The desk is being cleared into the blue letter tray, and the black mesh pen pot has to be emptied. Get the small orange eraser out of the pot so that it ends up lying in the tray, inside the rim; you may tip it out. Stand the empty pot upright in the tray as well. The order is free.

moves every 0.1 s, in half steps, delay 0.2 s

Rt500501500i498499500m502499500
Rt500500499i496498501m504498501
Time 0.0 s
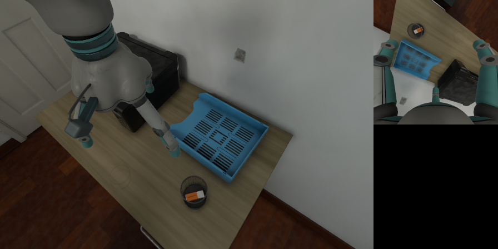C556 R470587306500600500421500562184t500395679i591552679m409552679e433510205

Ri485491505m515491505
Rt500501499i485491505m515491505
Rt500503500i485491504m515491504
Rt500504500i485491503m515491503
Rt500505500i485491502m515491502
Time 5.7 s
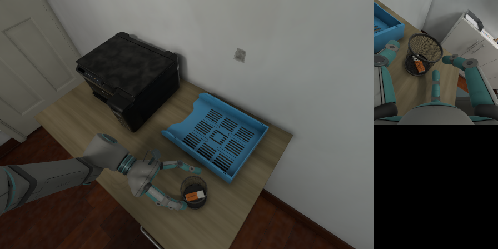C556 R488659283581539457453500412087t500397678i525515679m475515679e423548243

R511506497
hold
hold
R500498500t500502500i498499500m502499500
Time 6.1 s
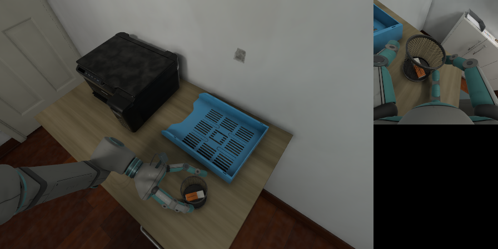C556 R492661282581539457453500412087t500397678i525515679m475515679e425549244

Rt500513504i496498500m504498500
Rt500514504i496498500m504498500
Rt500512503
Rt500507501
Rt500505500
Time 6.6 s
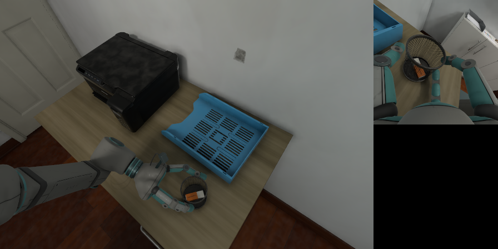C556 R492661282581539457453500412073t500411682i521513679m479513679e426549244

Rt500505500
Rt500505500
Rt500505500
Rt500505499m500499499
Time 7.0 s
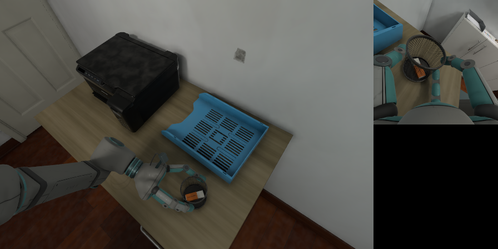C556 R492661282581539457453500412068t500417682i521513679m479513679e426549244

Ri500498499m500498499
Rt500505500i500497499m500497499
Rt500509500i500496498m500496499
Rt500512500m500495499
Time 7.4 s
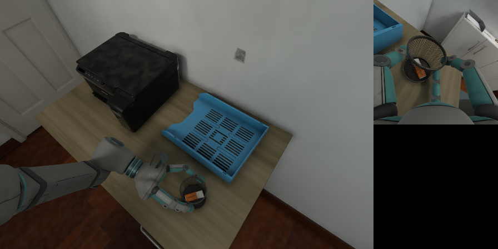C556 R492661282581539457453500412066t500420681i521513679m479513679e426549244

Rt500514501i501495499
hold
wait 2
R501482501503500500500
R503466506507500498500
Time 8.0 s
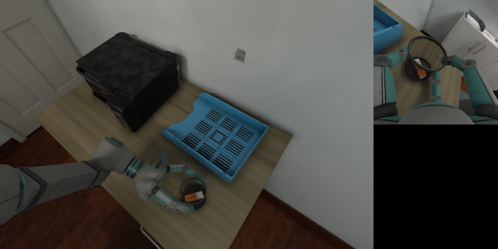C556 R492661282581539457453500412066t500422681i522514679m479514679e426549244

R508456518518500492500
R509458528528502491500
R513466536534502490500
R517476543536502490500
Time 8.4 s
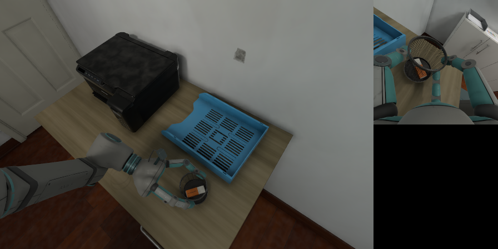C556 R494652285583541462453513413066t500422681i522514679m479514679e426543240

R520482549536502490500
R520482554536502490500
R522482559537502493500
R525484561538502494500
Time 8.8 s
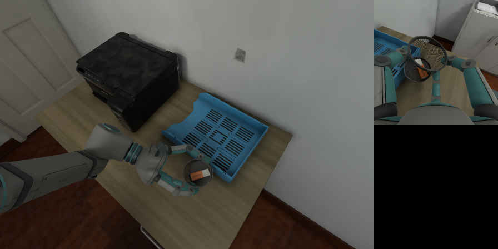C556 R498648297585544472453540421066t500422681i522514679m479514679e428542239

R522488559534500496500
R517494549525500496500
R509496528515500498500
hold
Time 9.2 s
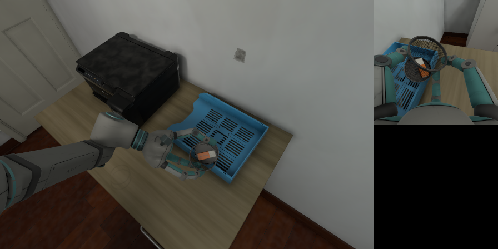C556 R503646309586547481454559434066t500422681i522514679m479514679e430543240

hold
hold
hold
R508502521511502500500
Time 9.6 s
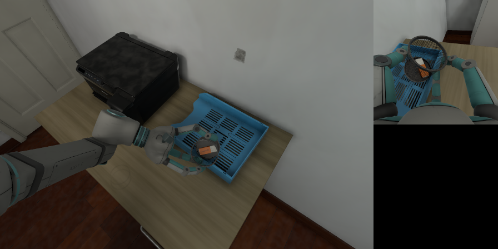C556 R503646311586547483454561436066t500422681i522514679m479514679e430543240

R517504543523502499500
R522510559530504498500
R524516569534504499500
R525520570537504502500
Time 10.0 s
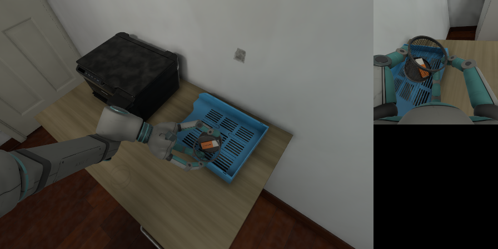C556 R506647319587549488453570446066t500422681i522514679m479514679e432546242

R526522571538504503500
R524526571535504503500
R522526570537504504500
R522526564537504504500
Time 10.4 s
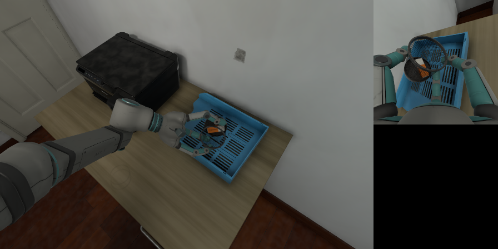C556 R512652335585552498450581469066t500422681i522514679m479514679e435556248

R521524563536504506500
R518524560536504509500
R516522553536506509500
R514520543536508509500
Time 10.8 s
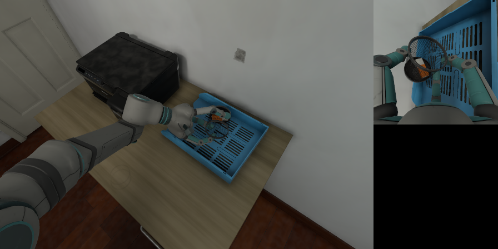C556 R516658349583555508445583493066t500422681i522514679m479514679e439565251

R511516535536508509500
R508506524534512507500
R505500510531516507500
R503496503530518506500
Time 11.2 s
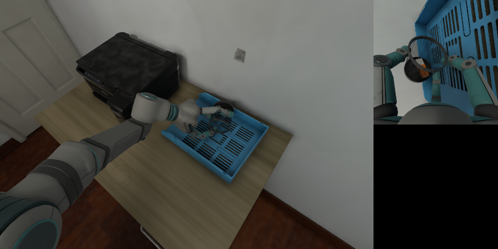C556 R519662357580557516441578519066t500423681i522514679m479514679e441570252

R504494498528520505500
R504492498527520506500
R503494497527518506500
R503494497526518505500
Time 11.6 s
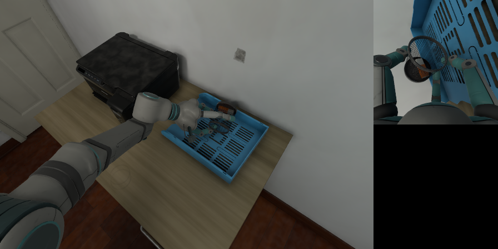C556 R519661357580557517442568545066t500423681i522514679m479514679e441570252

R503492497523516505500
R501490499521516504500
R501492496521516501500
R500492497523514499500
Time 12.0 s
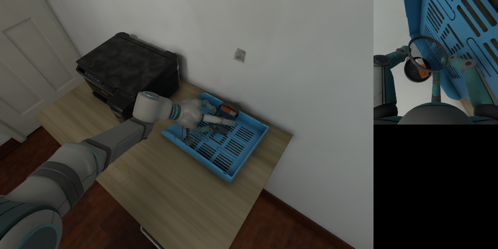C556 R520659357580557517447556564066t500422681i522514679m479514679e441569251

R501490499523514496500
R501490499522512494500
R501488499522512491500
R503484500521510489500
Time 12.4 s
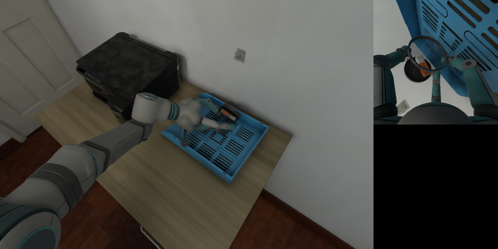C556 R520658356583552518455544578066t500422681i522514679m479514679e441569250

R503484503521510489500
R506484503519508488500
R504486501515506490500
R503490500508504494500
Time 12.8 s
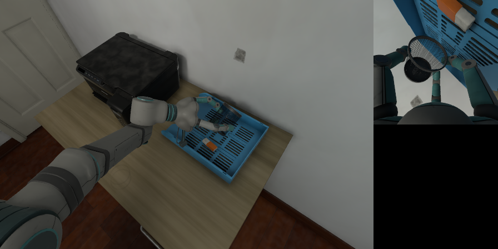C556 R521654357589542519465534587066t500422681i522514679m479514679e441572250

hold
hold
hold
R499502499491494497500
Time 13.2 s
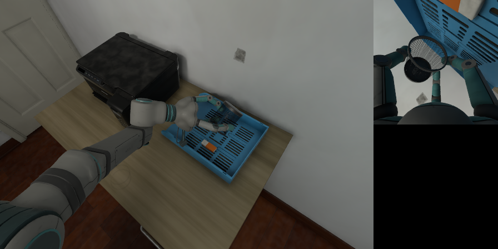C556 R522653357590539519467532589066t500422681i522514679m479514679e441572250

R497504497480490495500
R497504497473486494500
R496502499470484494500
R494504497469484493500
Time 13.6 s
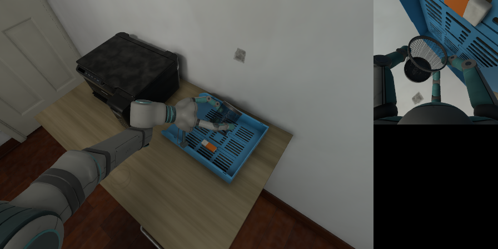C556 R521653357590539520463544582066t500422681i522514679m479514679e441571250

R494504497469484493500
R496502499469484493500
R496502499469486493500
R493502499469486493500
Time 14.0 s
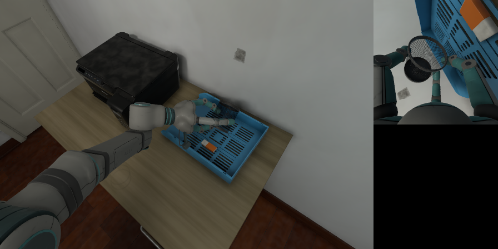C556 R520654356589539522456564563066t500422681i522514679m479514679e441570250

R493502499469484493500
R496504499469484493500
R496502499470484491500
R496502499470484491500
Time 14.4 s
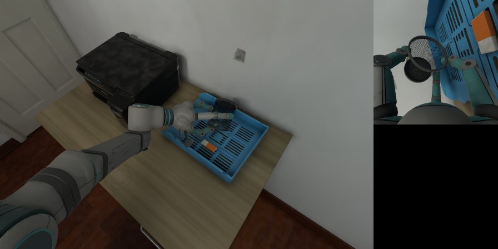C556 R519655356589540523454579540066t500423681i522514679m479514679e440569250

R497500500469484493500
R497500500469484493500
R496502499470484491500
R496504499470484491500
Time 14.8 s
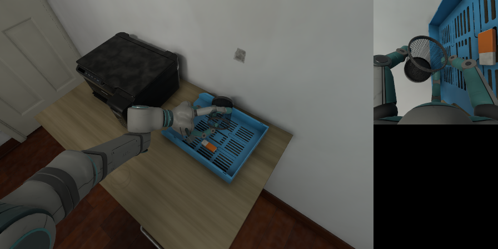C556 R518656356588540524456589514066t500423681i522514679m479514679e440567250

R497502500470484491500
R497502500470484491500
R497502500470484491500
R497500503469484490500
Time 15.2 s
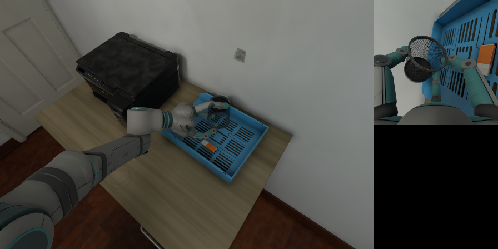C556 R517657356588540526463592487066t500423681i522514679m479514679e441566250

R499500501469484490500
R499500501470484491500
R499498501470484491500
R497498503470484491500
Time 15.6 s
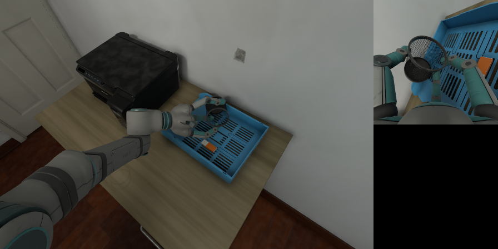C556 R517657356588540527473588461066t500423681i522514679m479514679e441566250

R499500501470484491500
R500498503470484491500
R500498503470484488500
R500496503470484488500
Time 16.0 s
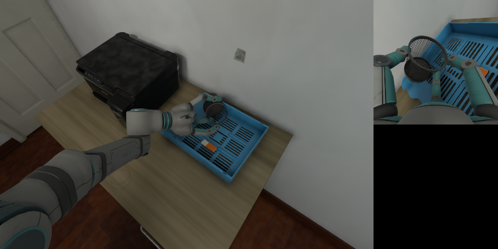C556 R516657357587540529483579441066t500423681i522514679m479514679e441565250

R500498503470484491500
R500496506471484490500
R500498503470484488500
R500496503470484488500
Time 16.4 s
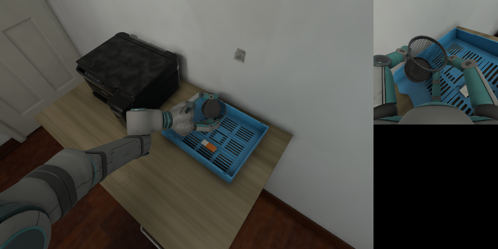C556 R516656358587540530500561421066t500422681i522514679m479514679e441564250

R502494504471484490500
R502496504470484491500
R502496504470484491500
R503498503470484488500
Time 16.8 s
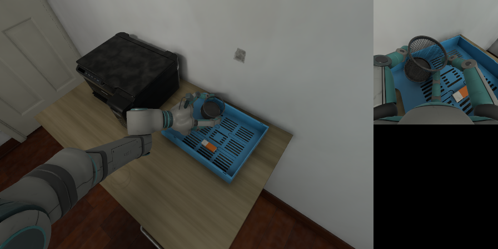C556 R517656359586540532515540410066t500422681i522514679m479514679e442563250

R503498503470482488500
R503498503471482490500
R503500503473484488500
R504512501474486490500
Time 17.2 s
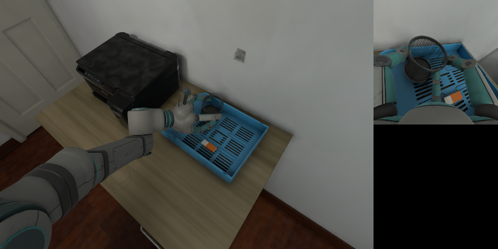C556 R517655360585540534529516406066t500422681i522514679m479514679e443562250

R501520501480490492500
R501518501490494496500
R500514500496496499500
R500506500
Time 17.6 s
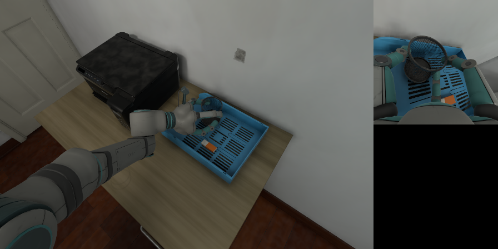C556 R518658360585540534537500407066t500422681i522514679m479514679e443564251

R500504500500500500500
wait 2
Rt500489498i503502499m497502499
Rt500491499
Rt500489498i503502499
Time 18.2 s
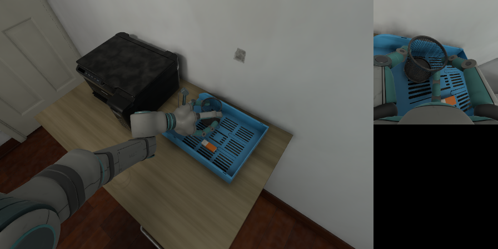C556 R518659360585540535538500408067t500421681i523514679m479515679e444565251

R500500500t500494499i505503500m495502500
Rt500497500i505502501m494502501
Rm495501501
Rt500499501
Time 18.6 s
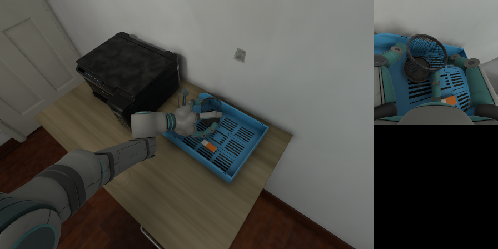C556 R518660360585540535538499408083t500410680i528517678m474517678e444565251

Rt500498500
Rt500497500
Rt500497500
Rt500497500
Rt500497500
R499498499t500496500
R490492490
R477484484t500496499
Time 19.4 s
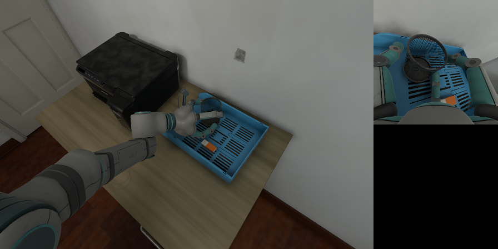C556 R518660360585540534538499407089t500404680i529517679m471517679e443565251

R461470477t500495499
R448454473
R445436474t500496499
R448428476t500496499
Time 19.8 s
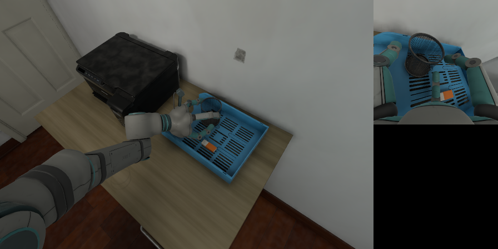C556 R511655356585540535538500408093t500398679i529517679m471517679e439556248

R453426480t500496499
R460428484t500496499
R471438487t500497499
R480454492
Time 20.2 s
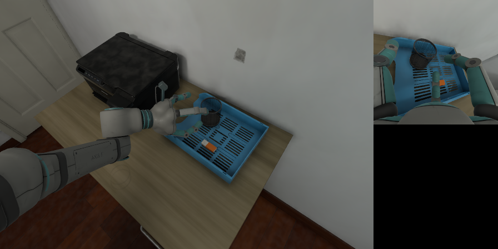C556 R500639351585540535539500408096t500393678i529517679m471517679e433542241

R490476496
hold
R500498500
R500498500
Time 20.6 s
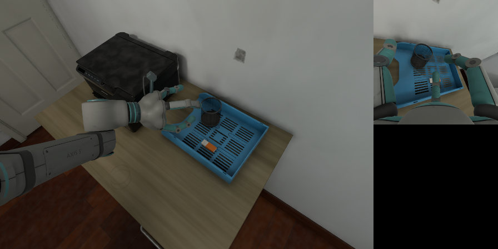C556 R496631350585540535538499408098t500391677i529517679m471517679e431538238

hold
hold
hold
hold
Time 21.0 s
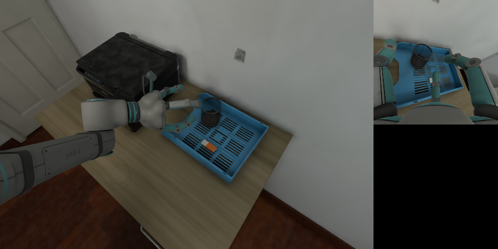C556 R496631350585540535538499408098t500391677i529517679m471517679e431538238

hold
hold
hold
